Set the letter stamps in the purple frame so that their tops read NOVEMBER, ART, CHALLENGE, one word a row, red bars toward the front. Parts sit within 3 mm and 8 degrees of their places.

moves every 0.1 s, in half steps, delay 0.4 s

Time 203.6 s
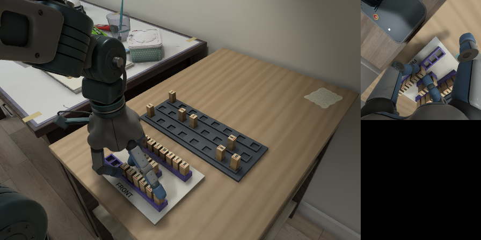C540 R464612344500600500568500573019t500481657i615500645m500519657r384500645e438506290

R507468540500470500500i506500495r494500495
R514482571500446500500r493500495
R519494596500426500500i505500495r495500496
R520500607500418500500
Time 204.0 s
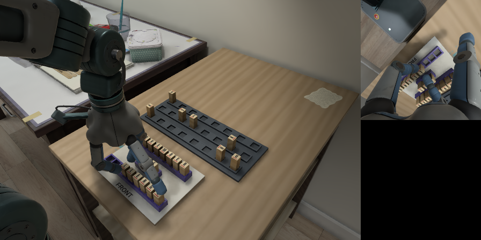C540 R465608345500600500567500575020t500480657i616500645m500519657r384500645e437506289

R520500607500418500500r499500499
R520502607500418500500r499500499
R520502609502418499500i501500499
R520500609501416498500
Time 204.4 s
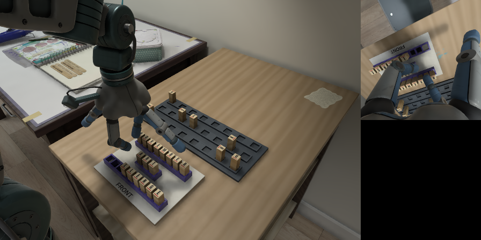C540 R468604361500600500529500596021t500480657i622500640m500520657r377500639e441507299

R519500603501420498500
R514500587502434499500
R513502567502450499500
R508506543504466499500
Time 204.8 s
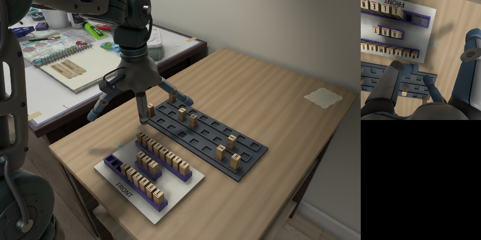C540 R472604383499600499470500595021t500480657i623500638m500520657r376500638e446511319

R505510526501480498500
R503506510
hold
hold
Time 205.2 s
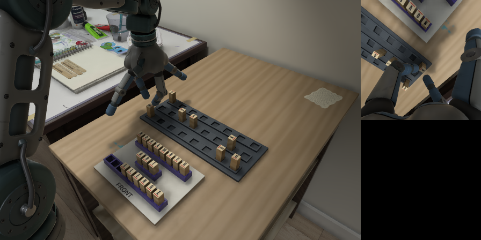C540 R475605400499600499431500572021t500480657i624500638m500520657r376500638e449518335

hold
R493512491
R487524485
R490528486
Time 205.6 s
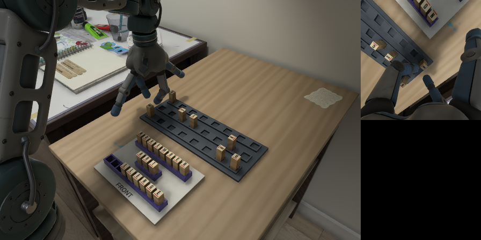C540 R475606402500600499427500568021t500480657i624500638m500520657r376500638e450520338

R496524495
R499514498
hold
hold
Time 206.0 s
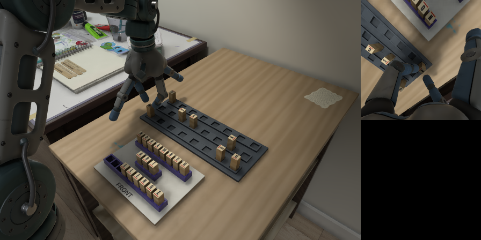C540 R474609400500600499427501569021t500480657i624500638m500520657r376500638e449519337

R500500500
Rt500505500m500496500
hold
Rt500505500
Rt500505500m500496500
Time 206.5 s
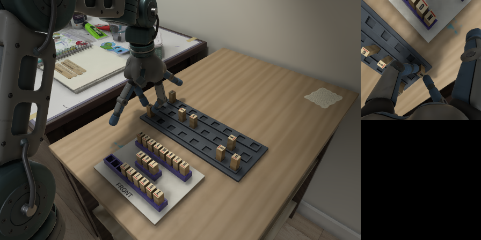C540 R474612400500600500427500568021t500480657i624500638m500520657r376500638e449520337

Rt500502499m500497499
Rt500505497i498500502m500491496r502500502
Rt500508495i495500504m500486492r506500505
Rt500509495i493500506m500485492r507500506
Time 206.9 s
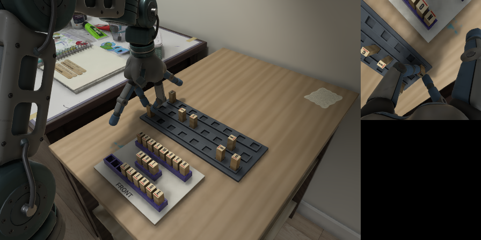C540 R474612400500600500427500568014t500485658i624500638m500517657r376500638e449520337

R500498500t500509495i493500505m500485492r507500506
R500492500i493500505r507500505
R500478500i493500505r507500505
R500452500i493500504r507500505
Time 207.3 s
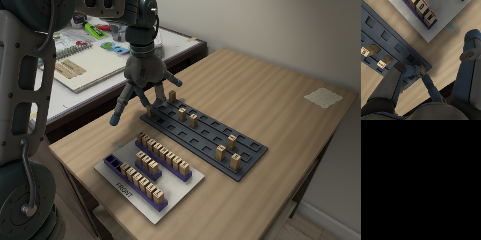C540 R474612400500600500427500568011t500486657i621500640m500516657r380500641e449520337

R499432498500502500500i494500504r507500505e496490478
R496436487500512500500i494500504r507500505e493486469
R493456469501526502500
R484478444501550502500i496500503r501500500
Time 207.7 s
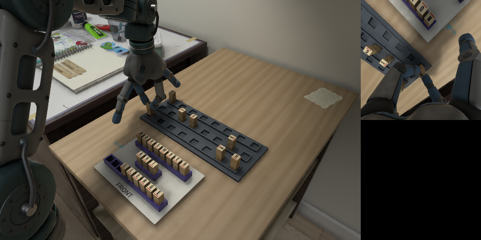C540 R474608400500600500427500568011t500486657i613500646m500516657r388500648e449519337

R479492419500570500500i495500503r497500498
R477498405500580500500i494500503r497500498
R477500405498582501500i494500503r502500501
R475500405499584502500i495500503r502500501
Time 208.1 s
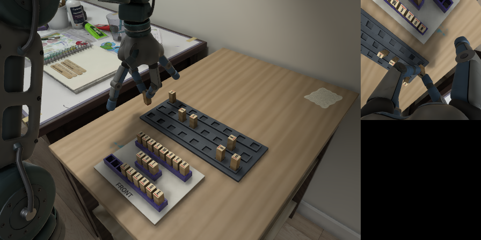C540 R473597395500600500437500578011t500486657i606500651m500516657r395500653e448516331

R475500405499584502500
R475500403499582502500r502500501
R476500407499580502500
R479500419498570501500t500508496i499500500m500485492r503500502
